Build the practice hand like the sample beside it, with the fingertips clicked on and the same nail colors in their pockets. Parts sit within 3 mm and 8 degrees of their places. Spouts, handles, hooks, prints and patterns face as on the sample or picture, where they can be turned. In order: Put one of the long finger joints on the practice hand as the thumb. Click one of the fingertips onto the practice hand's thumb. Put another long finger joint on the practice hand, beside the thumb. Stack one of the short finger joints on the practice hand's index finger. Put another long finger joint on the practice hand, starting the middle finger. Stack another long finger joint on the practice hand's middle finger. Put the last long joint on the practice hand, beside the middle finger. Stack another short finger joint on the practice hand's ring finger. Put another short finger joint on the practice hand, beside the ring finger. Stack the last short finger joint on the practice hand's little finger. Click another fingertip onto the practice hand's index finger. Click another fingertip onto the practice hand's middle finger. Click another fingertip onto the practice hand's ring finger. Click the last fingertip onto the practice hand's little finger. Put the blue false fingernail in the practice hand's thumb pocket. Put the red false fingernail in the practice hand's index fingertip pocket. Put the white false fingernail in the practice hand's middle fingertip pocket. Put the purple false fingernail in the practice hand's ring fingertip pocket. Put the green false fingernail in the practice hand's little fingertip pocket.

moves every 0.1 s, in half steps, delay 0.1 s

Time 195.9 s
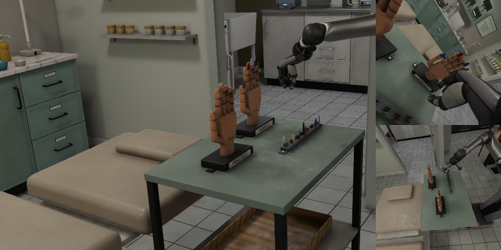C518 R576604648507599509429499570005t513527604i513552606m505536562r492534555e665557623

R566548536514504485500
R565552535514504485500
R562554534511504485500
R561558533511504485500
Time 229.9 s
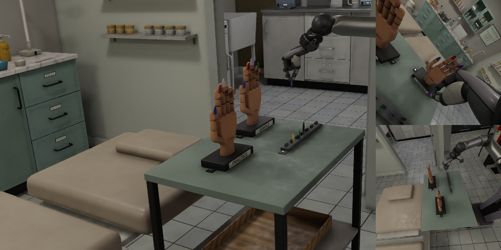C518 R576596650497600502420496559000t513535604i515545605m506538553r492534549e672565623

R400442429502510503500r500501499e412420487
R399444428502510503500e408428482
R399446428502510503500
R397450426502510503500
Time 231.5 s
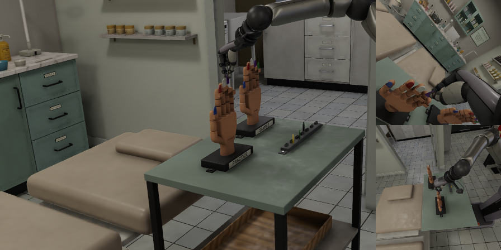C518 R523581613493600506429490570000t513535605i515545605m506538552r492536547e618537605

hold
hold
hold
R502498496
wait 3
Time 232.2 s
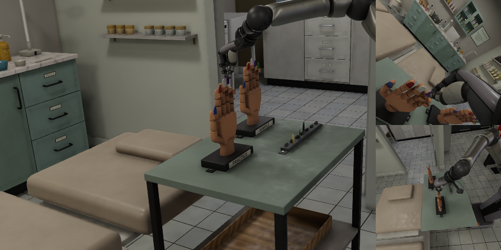C518 R523581612493600506429490570000t513535605i515545605m506538552r492536547e618537605

hold
R502504499498502501500
R502508499498504501500
R502512499497506502500
R500514497498506504500
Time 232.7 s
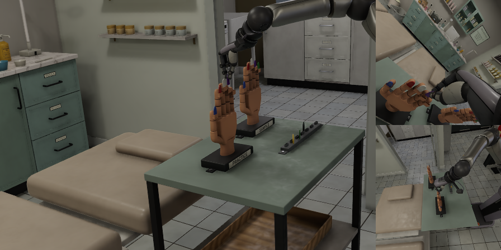C518 R523582612492600506430491571000t513535605i515545605m506538552r492536547e618537605

R500514497
R500512497498504501500t503510496r499501499
R502512499500502500500
R500514497
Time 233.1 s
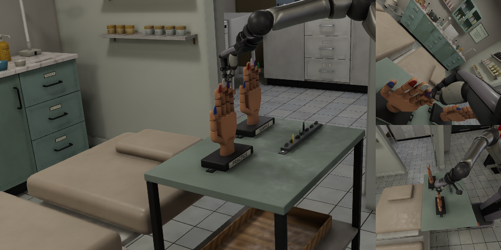C518 R523585612491599505432490573000t513535605i515545605m506538552r492536547e618538605

R500514497
R500514497
R500516497
R499518498
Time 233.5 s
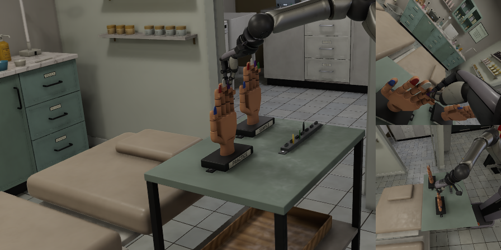C518 R523587612491599505433490573000t514535604i515545605m506538552r491536547e618538605

R499518498
R499500498500500500500
hold
hold
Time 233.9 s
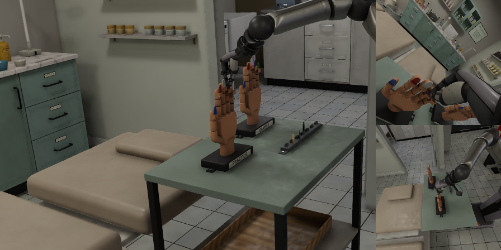C518 R523587612490599505433490573000t513535604i515545605m506538552r491536546e618538605

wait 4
R499498498t501505499i500495499
Rt500499500i500501500
Rt500498500i500502500
R502496499t500497500i500503500
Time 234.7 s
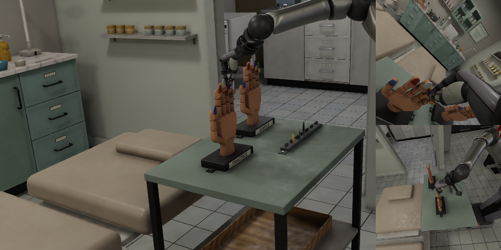C518 R523587612491599505433490573000t513533605i514545606m506538552r491536546e618538605

R503482498499500498500t501497500i500504500
R510470500t500494500i499507500m500499503r500499502
R533472511499496498500t500494500m500499506r501498505
R562488524500492497500i499504500m500499504r501498506
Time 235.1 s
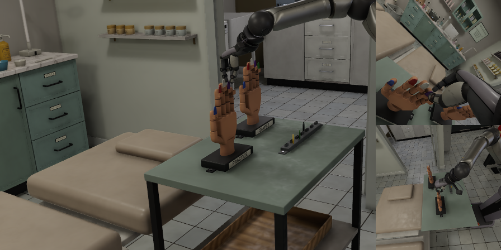C518 R524584613491600504433491573002t513529605i514550605m506537554r491536547e619537605

R590514536498486494500m500498504r501498506e591510548
R606536542497482492500i499500500m500499503r500499504e605524557
R610552544497480492500m500499503r500500503e609538559
R609560542497478492500e609546552
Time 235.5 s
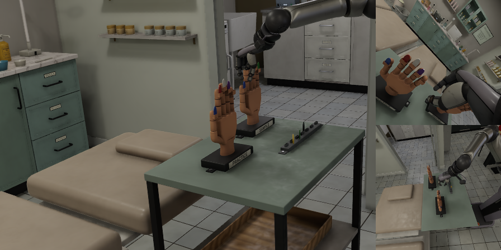C518 R539587619494600503426494567006t513526605i513553606m506535559r492533554e632538612

R604568538497480492500m500500502e604556546
R601572538496480491500t499500500
R597578536497484492500
R595582535498488494500m499501501
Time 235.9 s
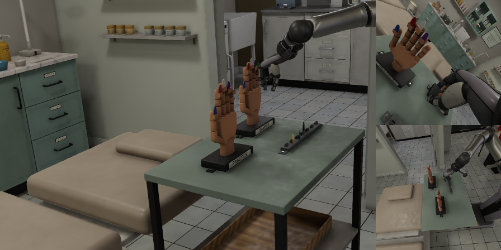C518 R558599627498600500419498558006t513526605i513553606m506535561r492534555e651547620

R591590533
R585594532
R576602527
R565606525
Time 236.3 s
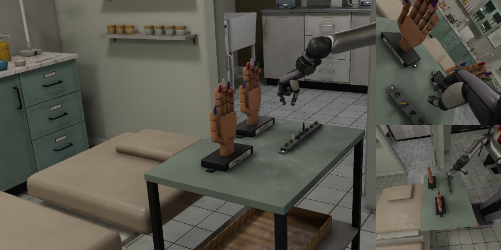C518 R573615633500600500416500555006t512526605i513553606m505536562r492534555e666561624

R546606516
R530598511
R515578504
R506558501
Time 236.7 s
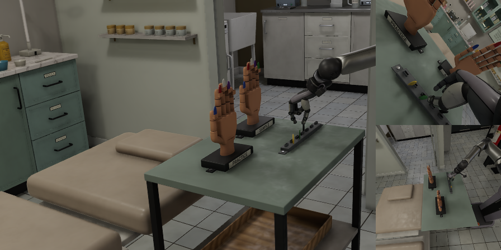C518 R581633636500600500416500555006t512526605i513553606m505536562r492534555e675573624

R500534497
R499516498
hold
hold
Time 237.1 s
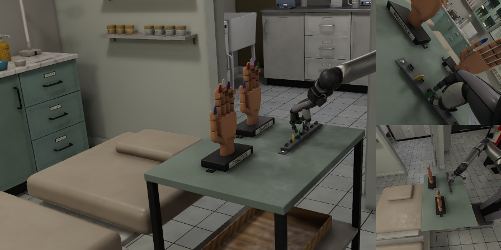C518 R582639636500600500416500555006t512526605i513553606m505536562r492534555e674574625

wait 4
R497498500
hold
hold
hold
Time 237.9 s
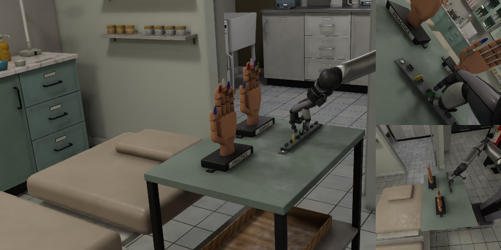C518 R581639637500600500417500555006t512526605i513553606m505536562r492534555e674574625

hold
R500500497t500506500i500494500
R499502498
Ri501494500
R499500498t500505500i501493500
Rt500505500
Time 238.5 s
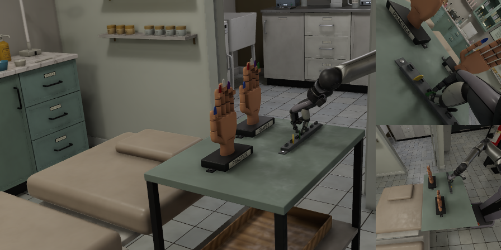C518 R581639637500600500417500555000t512530605i513548606m505536562r492534555e674574625

Rt500505500
Rt501503499i501496499
R499496498t501507497i501492497m500500498r500500498
R499480498t501509496i502489496m501500497
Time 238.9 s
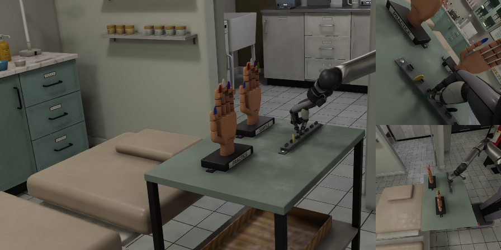C518 R581639637500600500417500555000t512533605i514545606m505536562r492534555e674574625

R498456497r500500497
R491426494501502502500t501511496i502490496m500500497e509498496
R481402491501504502500m500500497r500500498
R465390486501506502500r500500498
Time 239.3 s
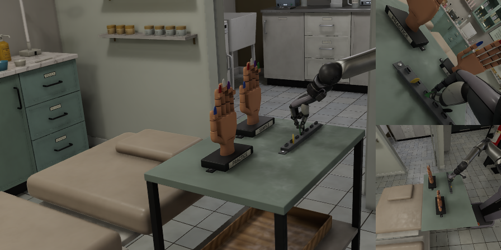C518 R581633636500600500417500555000t513534604i515544606m506536559r492534552e675574624

R450388482501506502500m500500497r500500498
R434392476502508503500
R426396472502510503500m500500498r500500498
R419402470504510505500
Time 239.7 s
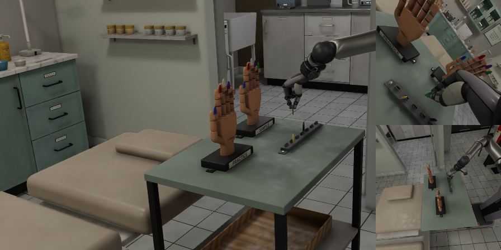C518 R574614634498600501419498558000t512534604i515543605m505536555r492534550e669563624

R412408467504510505500t502511496m500501498r500500498
R408412465504510505500e411428475
R405416465504512505500e406438472
R402422462504512505500m500501499r500501499
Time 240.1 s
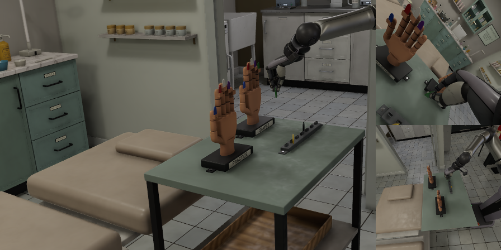C518 R559598629496600503423495563000t513534604i515544605m505537553r492534548e654548621

R399428462504510505500
R396434462502508503500
R396442462502508503500
R405460465502506503500r499501499
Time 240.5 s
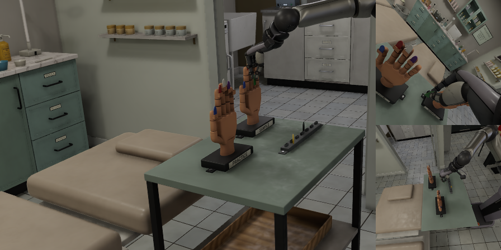C518 R542585623494600505427492568000t513534604i515544605m505538552r492535547e637539614

R421484468502504503500e423498469
R450510479
R476526490
R493524497
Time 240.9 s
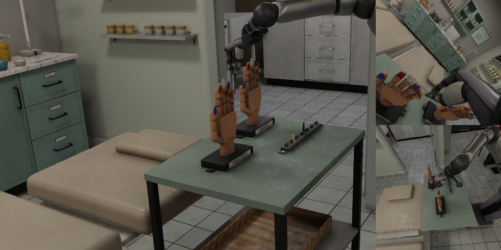C518 R528581618493600506429491570000t513534604i515544605m505538552r491536547e623537608

hold
R500504497
hold
hold
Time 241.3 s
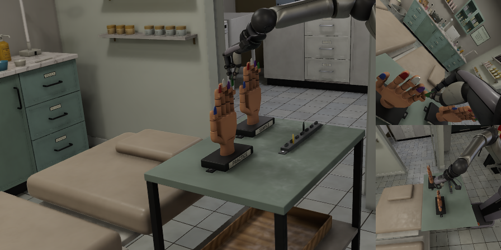C518 R527584617493600506429491570000t513534604i515544605m505538552r491536547e622538608

hold
hold
Rt503511496
R502498496
hold
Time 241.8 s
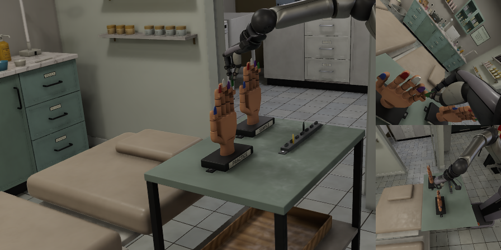C518 R527584617493600506429491570000t513534604i515544605m505538552r491536547e622538608

hold
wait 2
R500504497500502500500
R500508500
R500512500500502500500
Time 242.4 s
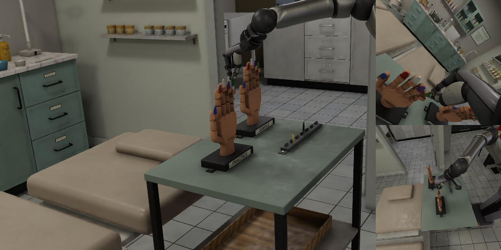C518 R527584617493600506429491570000t513534604i515544605m505538552r491536547e622538608

R500514500500502500500
R500514497
R500514497500502500500
R500512497
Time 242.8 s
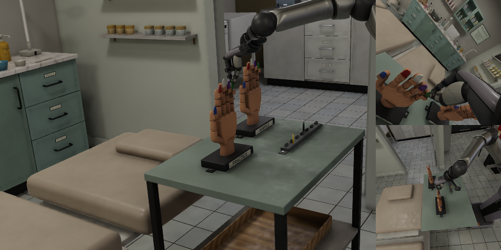C518 R527587618493600506430491571000t513534604i515544605m505538552r491536547e622538608

R500512497
R500512497
R500514497
R499516498
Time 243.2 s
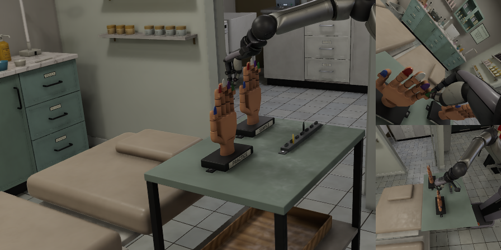C518 R527589617493600506431491571000t513534604i515544606m505538552r491536547e621539608

R499518498
R499520498
R499500498500500500500
hold
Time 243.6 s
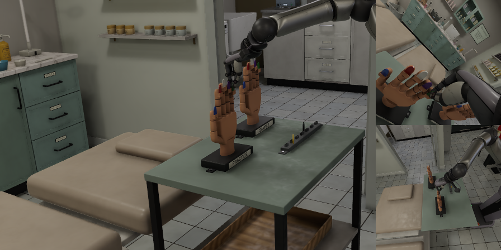C518 R527590617492599506431490571000t513534604i515544605m505538552r491536547e621539608

hold
hold
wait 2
R499498498499500498500t503509497
Rt501504499i500496499
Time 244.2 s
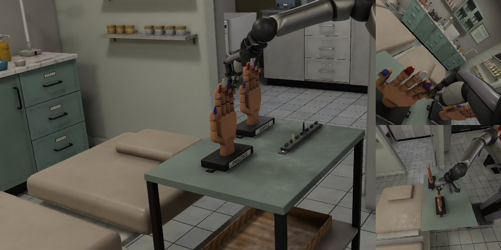C518 R527590617492600506431490571000t513534604i515544605m505538552r491536547e621539608

Rt500499500i500501500
R500494497t500499500i500502500
R500482497t500497500i500503500
R504466495t500496500i500504500
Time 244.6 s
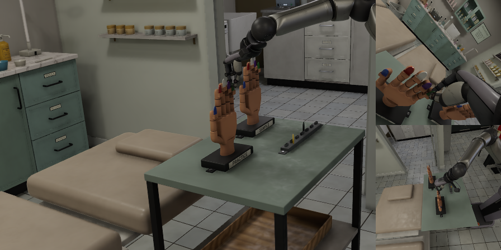C518 R527590617493600505431491571000t513532605i515546606m505538552r491536547e621539608

R520450483t500493500i499507500m500499503r500499503
R538442468t500495500m500500505r501498505
R558450454m500499504r501498506e554474496
R566464448i499502500m500498504r500499505e558478498
